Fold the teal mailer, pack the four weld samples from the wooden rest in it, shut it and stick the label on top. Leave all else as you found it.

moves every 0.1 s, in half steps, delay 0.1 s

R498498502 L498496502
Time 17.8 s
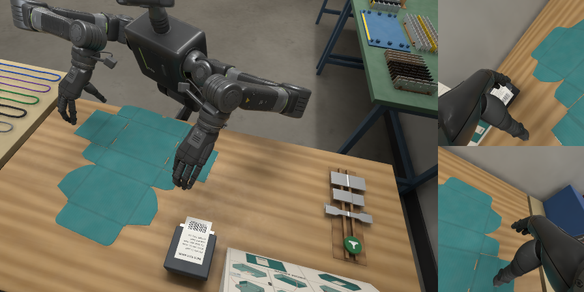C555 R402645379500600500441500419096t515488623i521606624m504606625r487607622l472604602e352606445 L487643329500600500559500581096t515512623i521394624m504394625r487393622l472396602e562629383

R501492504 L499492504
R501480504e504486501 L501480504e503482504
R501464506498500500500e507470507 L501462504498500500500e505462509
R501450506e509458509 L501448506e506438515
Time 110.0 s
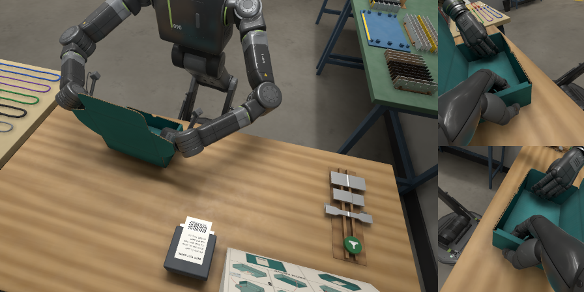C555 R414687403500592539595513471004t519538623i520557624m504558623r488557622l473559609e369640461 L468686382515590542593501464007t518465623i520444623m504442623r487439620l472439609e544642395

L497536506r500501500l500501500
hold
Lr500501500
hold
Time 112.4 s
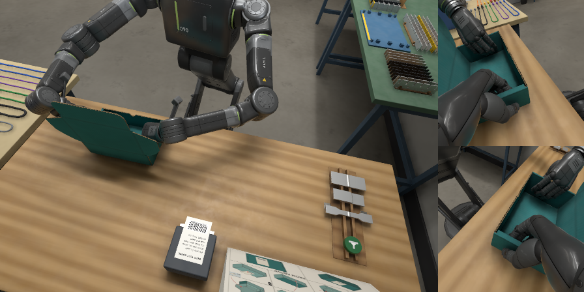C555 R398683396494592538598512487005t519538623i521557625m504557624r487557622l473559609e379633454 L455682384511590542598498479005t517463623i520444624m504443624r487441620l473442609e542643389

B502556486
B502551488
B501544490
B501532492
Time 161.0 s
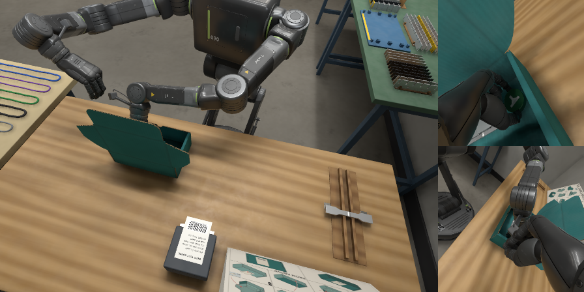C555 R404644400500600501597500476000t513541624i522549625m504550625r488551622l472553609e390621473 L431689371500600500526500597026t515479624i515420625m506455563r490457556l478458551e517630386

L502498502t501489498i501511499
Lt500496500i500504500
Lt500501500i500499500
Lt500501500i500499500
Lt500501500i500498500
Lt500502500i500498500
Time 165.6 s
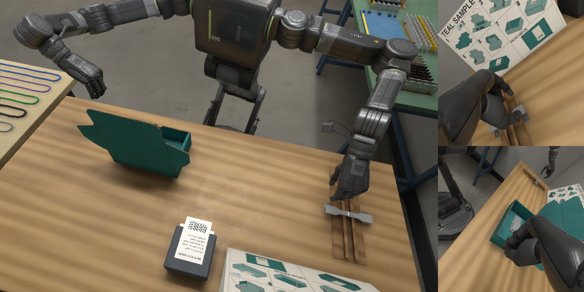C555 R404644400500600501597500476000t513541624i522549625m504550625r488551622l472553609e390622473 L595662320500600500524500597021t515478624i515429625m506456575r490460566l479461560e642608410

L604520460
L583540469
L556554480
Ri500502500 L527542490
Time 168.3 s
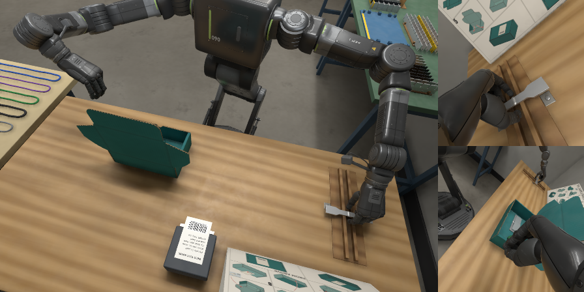C555 R404644400500600501597500476000t513541624i522549625m504550625r488551622l472553609e390622473 L616687312500600500523500597018t515476624i515431626m506456575r490460566l479461560e640610406

Lt500497500i500505500
Lt500497500i501506500
Lt500497500i501506500
Lt500496500i501506500
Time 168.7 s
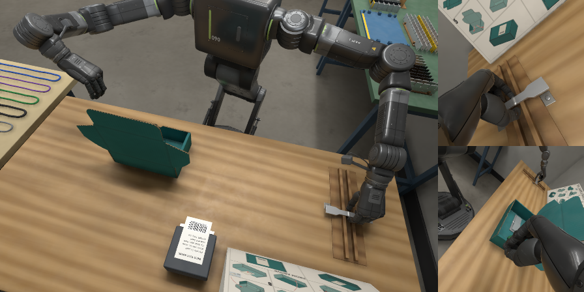C555 R404644400500600501597500476000t513541624i522549625m504550625r488551622l472553609e390622473 L616687312500600500523500597010t515472624i515437626m506456575r490460566l479461560e640610406

Li500506500
Lt500496500
Lt500497499i501505498m500500499
Ri501502500 Lt501490497i502511496m500500497r500500497l500500498
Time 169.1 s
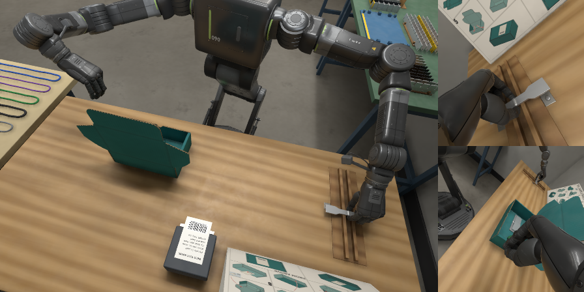C555 R404644400500600501597500476000t513541624i522549625m504550625r488551622l472553609e390622473 L616687312500600500523500597006t515470625i516441626m506456575r490460566l479461560e640610406

Lt501484495i503517493l501500497
Lt501483494m500500497r500500497
Lt502482494i503517493m500500497r500500497l501499497
Lm500500497r500500497
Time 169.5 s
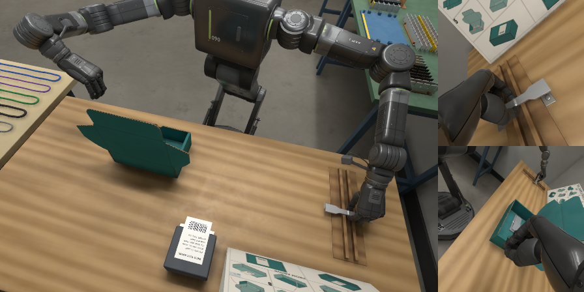C555 R404644400500600501597500476000t513541624i522549625m504550625r488551622l472553609e390622473 L616687312500600500523500597004t515469624i516443625m506456572r490460563l479461557e640610406

Lt502483495m500500497r500500497l500500498
Lm500500497r500500497l500500498
hold
Lm500500497r500499497l500499498
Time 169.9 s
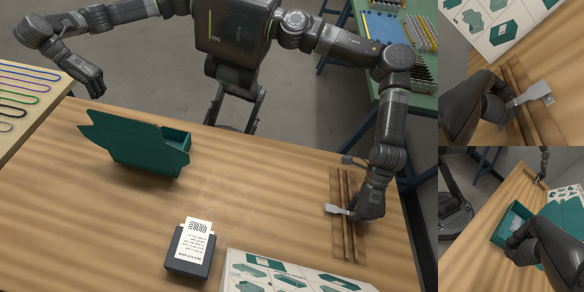C555 R404644400500600501597500476000t513541624i522549625m504550625r488551622l472553609e390622473 L616687312500600500523500597004t515469624i517443625m506456567r491460559l479460554e640610406

Ri500502500 L498488502
L498472502m500500497l500499498
L496448503r499499499
L492426503
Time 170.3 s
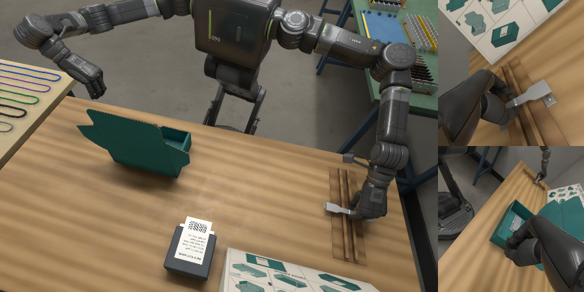C555 R404644400500600501597500476000t513541624i522549625m504550625r488551622l472553609e390622473 L616684312500600500522500597004t515469624i517443625m507456564r491459557l479459552e640610407

L481410507m500499498r499499499l500499499
L464408515
L439422524500502500500
L414450534
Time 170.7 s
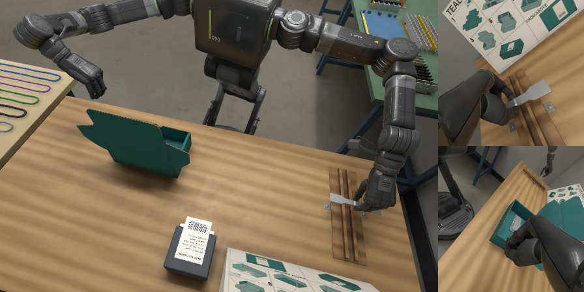C555 R404644400500600501597500476000t513541624i522549625m504550625r488551622l472553609e390622473 L611667314500600500523500597004t515468624i517443625m507455562r490458556l478458551e642608410

L394478540
L387492543
L387496543
L389496543
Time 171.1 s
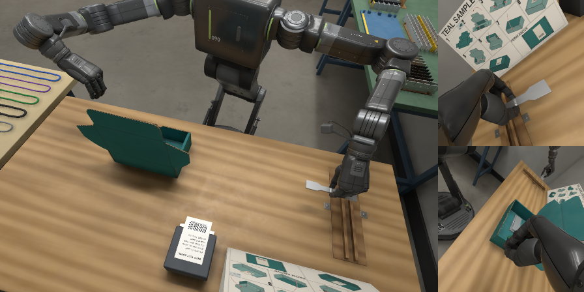C555 R404644400500600501597500476000t513541624i522549625m504550625r488551622l472553609e390622473 L590662322501600500523500597004t515468624i517443625m507455562r490458556l478458551e642607410

L389496543
L389496545
L389496543500502502500
L389496543e460510443
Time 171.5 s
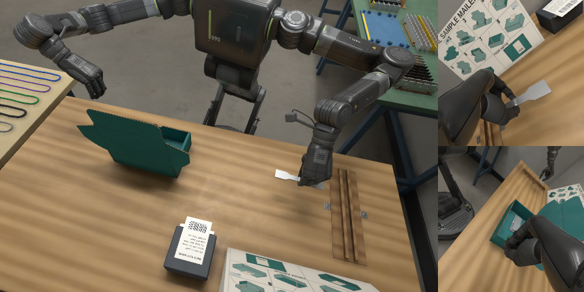C555 R404644400500600501597500476000t513541624i522549625m504550625r488551622l472553609e390622473 L567662330500600500523500597004t515468624i517443625m507455562r490458556l478458551e638610402

L389496545
L389494543500502500500t503483495i502516494r500499500
L389498545
L389496543
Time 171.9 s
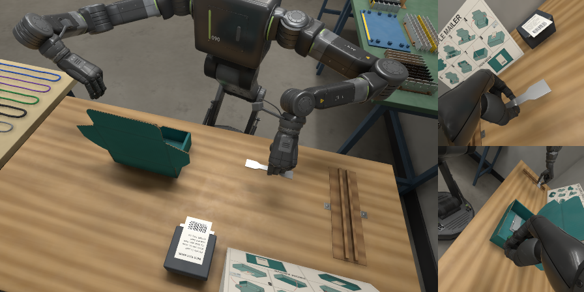C555 R404644400500600501597500476000t513541624i522549625m504550625r488551622l472553609e390622473 L544662339500600500525500597004t515468624i516443625m507455562r490458556l478458551e628613390

L389496545
L389496545
L391496545e393508441
L391496543500502500500
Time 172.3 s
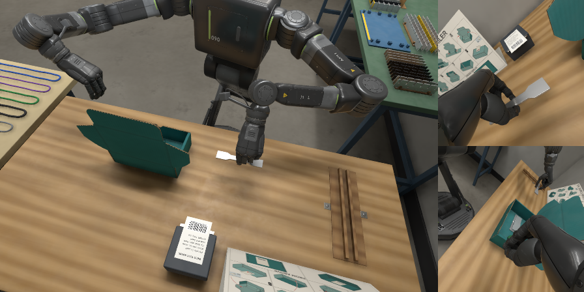C555 R404644400500600501597500476000t513541624i522549625m504550625r488551622l472553609e390622473 L521661348500600500525500597004t516468624i516443626m507455562r490457556l478458551e610617376

L393496542
L393496544
L393496542
L392498538e377504486
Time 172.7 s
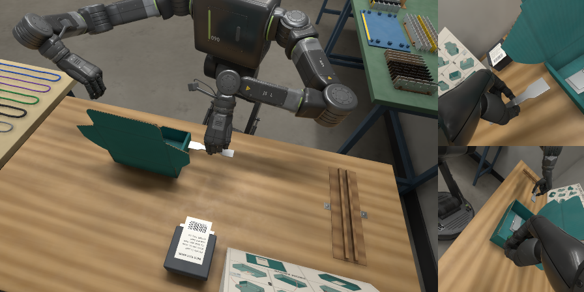C555 R404644400500600501597500476000t513541624i522549625m504550625r488551622l472553609e390622473 L499661356500600500526500597004t516468624i516442626m507455562r490457556l478458551e586619367

L392502535e380500494
L393506528e383500503
L394510522e392502510
L395512516
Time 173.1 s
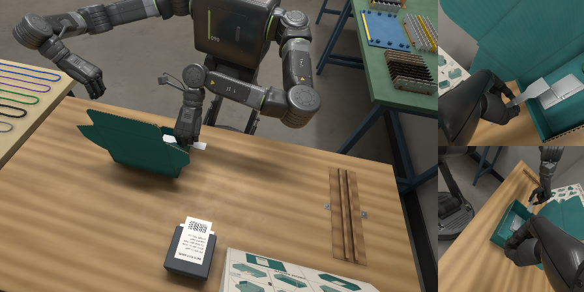C555 R404644400500600501597500476000t513541624i522549625m504550625r488551622l472553609e390622473 L476662362501600500525500597004t516468624i516442626m507455562r490457556l478458551e562620365

L403514513
L411514512
L437508508
L470502504
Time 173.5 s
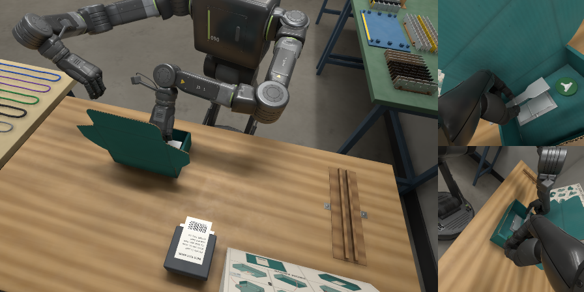C555 R404644400500600501597500476000t513541624i522549625m504550625r488551622l472553609e390622473 L456665365501600500525500597004t516468624i516442626m507455562r490457556l478458551e541621370

hold
hold
Lt501484494i503518493
hold
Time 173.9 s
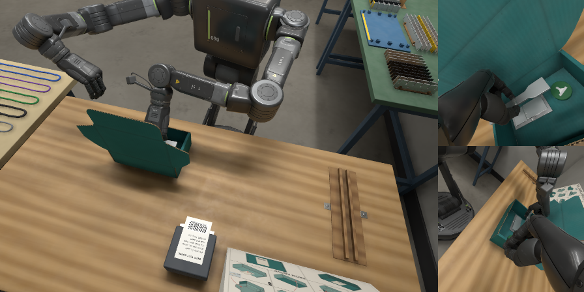C555 R404644400500600501597500476000t513541624i522549625m504550625r488551622l472553609e390622473 L454666365500600500525500597004t516468624i516442626m507455562r490457556l478458551e538621371

hold
L504498501
L506498501
hold
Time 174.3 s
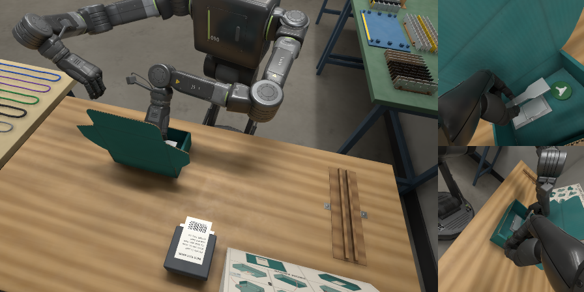C555 R404644400500600501597500476000t513541624i522549625m504550625r488551622l472553609e390622473 L454666365500600500526500597004t516468624i516443626m507455562r490457556l478458551e538621371

hold
hold
L502526502
L502556502
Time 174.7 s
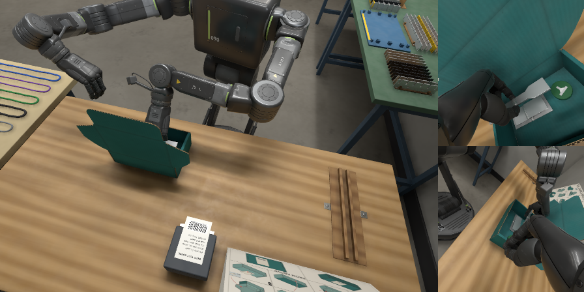C555 R404644400500600501597500476000t513541624i522549625m504550625r488551622l472553609e390622473 L454666365500600500526500597004t516468624i516443626m507455562r490457556l478458551e538621371

L504570501e501532506
L504564501
L504550501
L504536501
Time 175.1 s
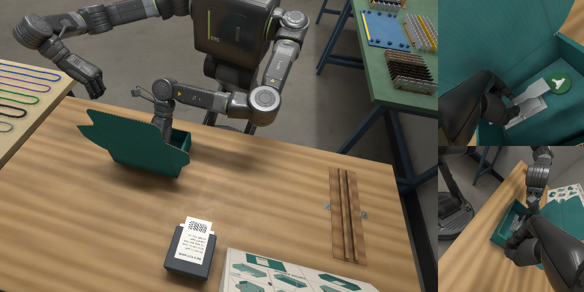C555 R404644400500600501597500476000t513541624i522549625m504550625r488551622l472553609e390622473 L454680365500600500526500597004t516468624i516443626m507455562r490457556l478458551e539628372

L502524502
L502520502
L502510500
hold
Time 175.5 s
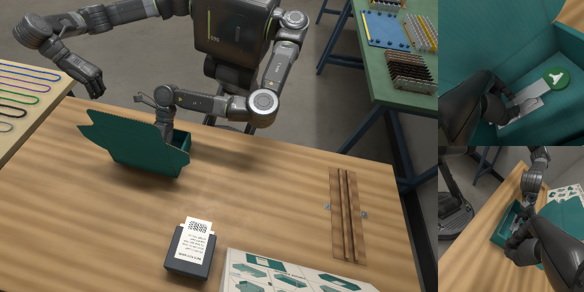C555 R404644401500600500597500476000t513541624i522549625m504550625r488551622l472553609e390622473 L454685365500600500526500597004t516469624i516443625m507455562r490457556l478458551e539631373

hold
L502498500
hold
hold
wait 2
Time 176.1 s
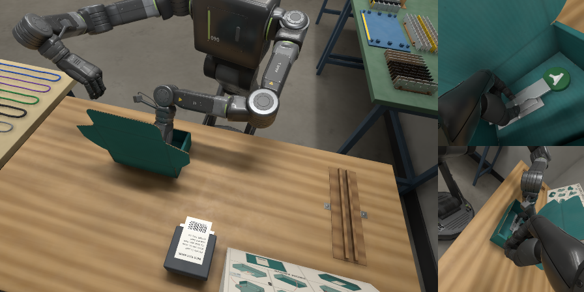C555 R404644400500600501597500476000t513541624i522549625m504550625r488551622l472553609e390622473 L454685365500600500526500597004t516469624i516443625m507455562r490457556l478458551e539631373

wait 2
Lt500483495
Ri501503501 Li503516494
R511492494498508498500t500501499i501506501m500501500r500502500l500501501 Lt500492498i501508497
R526482482494522499500t500494500i501511502m500507501r500507500l499507501 Lt501500500i500499500
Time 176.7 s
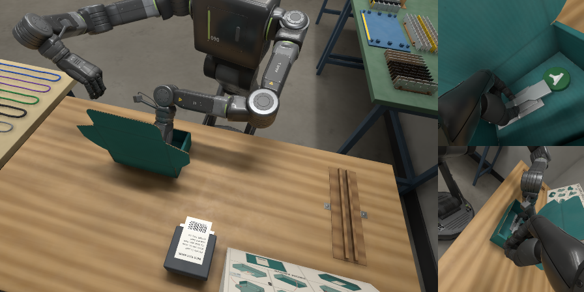C555 R404644400500600500597500475000t514541624i522550626m504550625r488551622l472553609e390622473 L454685365500600500526500597005t514469624i516443625m507455562r490457556l478458551e539631373

R537474475492534497500t500487501i501515501m500511501r500508499l500511500 L502478502t502501500
R543472472492538497500t500486500i500515500m500513500r500511500 L504448501t502501500i500498500
R543472472494538497500t501491500i499510499r500509500l500507500 L504418501t501502500i500498500
R543472472494538497500i499505499l501505500 L504402501t500500499i500499500
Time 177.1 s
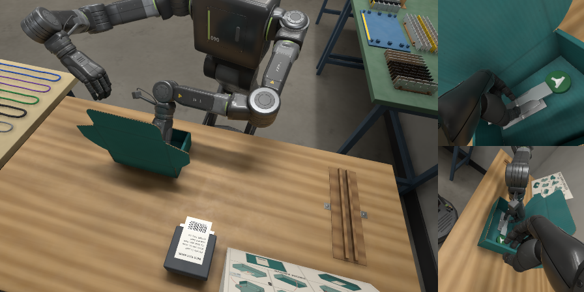C555 R411640395501600495589497454019t513529624i523564626m504562625r488561621l472563609e389622475 L454679365500600500525500597007t516471624i516442626m507455562r490457556l478458551e539629372

R541472472492540497500i499501499 L522404497t499504500i499493500m500501505r500501502l500502503e512448484
R541474472492540497500t500500501 L550416493t499502500m500501504r500502506l500501503
R541474472492538497500t500501501 L581434489t499500501m500501508r500501504l501502506
R543472472494538497500i500499500 L599452487m500500503r500501503l501501503
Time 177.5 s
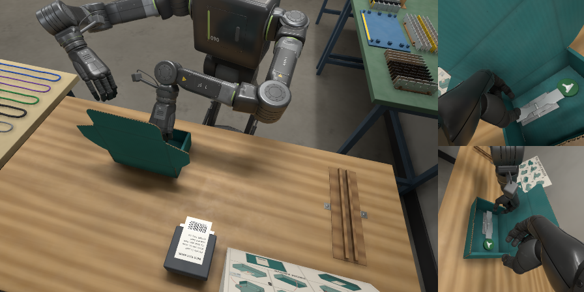C555 R418635389502599490572492432023t514527624i522566625m504565625r488565621l473567609e389622476 L460661364500600500526500597013t515473624i515435625m507456566r490459560l478459553e542620369

R543472472494538497500t501502500 L609464484503500506500t500499500m500502505r500500502
R543474472492538497500 L609468482504500516500m500501504l500500502e627498485
R543474474492538497500 L599472483507500525500r500500502e635506496
R543472474492538497500i499500500 L583478485510500533500r500500502e634512508
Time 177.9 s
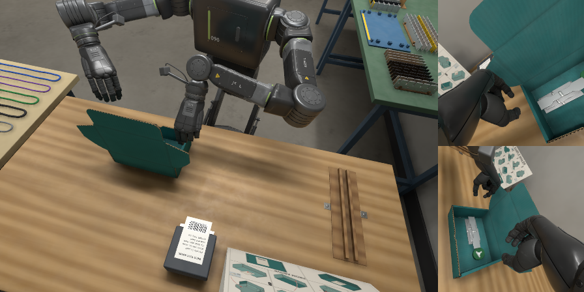C555 R427630383500599485552487415021t515529624i522565625m504565625r488565621l473568609e389620474 L481653361492600501526501597011t515472624i515434626m507458572r490459562l478460557e564618365

R541474474492538497500 L567484487511500537500m499499501r500500502l500500502
R539474473492538497500 L555486489511500537500m499499501r500500502
R539476473494538497500e511482460 L549488487511498537500
R541474472494538497500 L547488488511498537500r500501501l501501501
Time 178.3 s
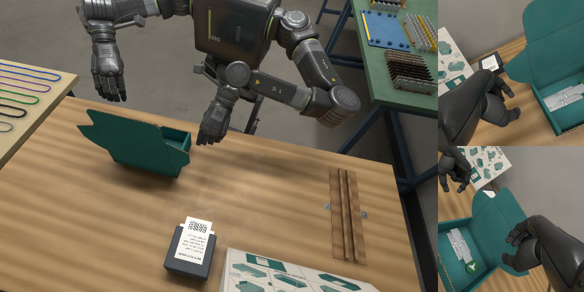C555 R434625377497598480527481406021t515529624i521565625m504565625r488565621l473568609e391618469 L493650358467594508525500597012t515472624i515434626m506457573r490459565l478460559e590622368

R541474472492538497500 L545490490509498537500
R541474472492538497500 L543490490509500537500m500500501r500500501
R541472472492538497500 L543490490509500537500
R541472472494538497500 L543490490509498537500
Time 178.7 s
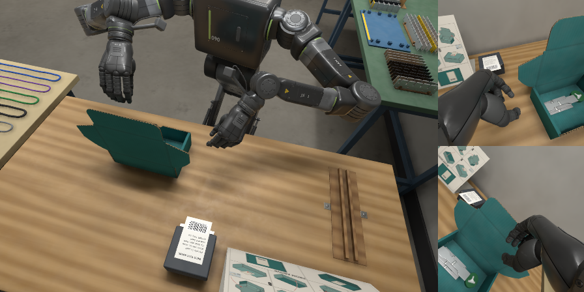C555 R443620370494597476500476403021t515529624i521565625m504565625r488565621l473568609e395614458 L501648356444582514525500597012t515472624i515434626m506457574r490460566l479461560e610624377

R539474475494538497500 L532492496508498529500
R539474475492538497500
R539474473492538497500
R537474473494538497500
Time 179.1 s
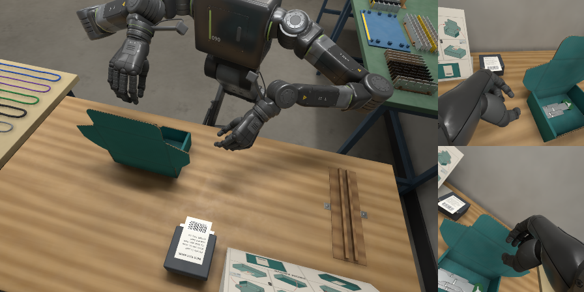C555 R451614364489596473474471408021t515529624i521565625m504565625r488565621l473568609e403609445 L506646355431571517524500597012t515472624i515434626m506457574r490460566l479461560e622623386

R528480480494528499500 L498498500
hold
R502496502498504500500
hold
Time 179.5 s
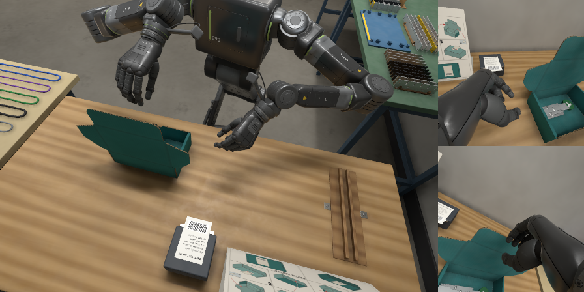C555 R456612360486595472459469414021t515529624i521565625m504565625r488565621l473568609e411605435 L506646354431571517523500597012t515472624i515434626m506457574r490460566l479461560e622623386

hold
hold
hold
R498498502
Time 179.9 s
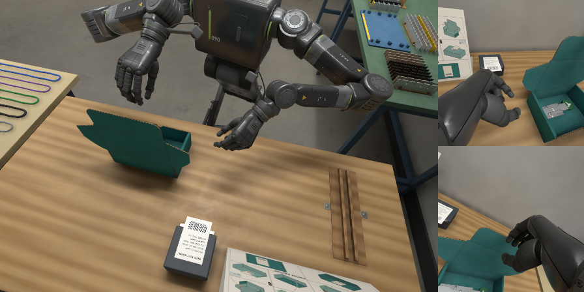C555 R455612361486595472459469415021t515529624i521565625m504565625r488565621l473568609e412605435 L506646355431571517524500597012t515472624i515434626m506457574r490460566l479461560e622623386

R497500504
L499498504
hold
hold
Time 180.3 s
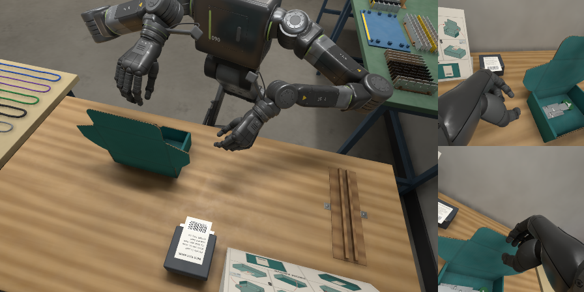C555 R455612361486595472459469414021t515529624i521565625m504565625r488565621l473568609e411605435 L506646355431571517523500597012t515472624i515434626m506457574r490460566l479461560e622623386

hold
B498496503
B492485512
B485471524
B480460533
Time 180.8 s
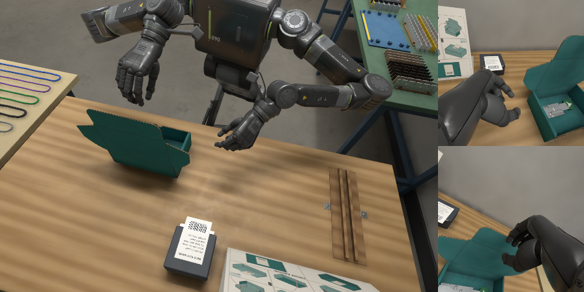C555 R456612361486595472460469414021t515529624i521565625m504565625r488565621l473568609e410605436 L507647356431571516522499598012t515472624i515434626m506457574r490460566l479461560e621623390

B477453537
B476452538
R501500496 B478456535
B482466528
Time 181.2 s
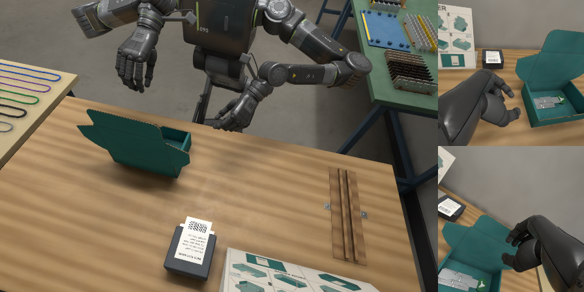C555 R453611374489595470469468410021t515529624i521565625m504565625r488565621l473568609e401606442 L505646374430571508512500599012t515472624i515434626m506457574r490460566l479461560e616623417

B489479518
hold
hold
hold
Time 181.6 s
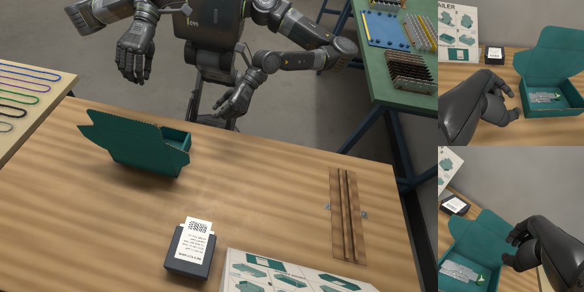C555 R452611379491595470475468409021t515529624i521565625m504565625r488565621l473568609e397605443 L504646382430571504506500600012t515472624i515434626m506457574r490460566l479461560e613623433

hold
hold
hold
hold
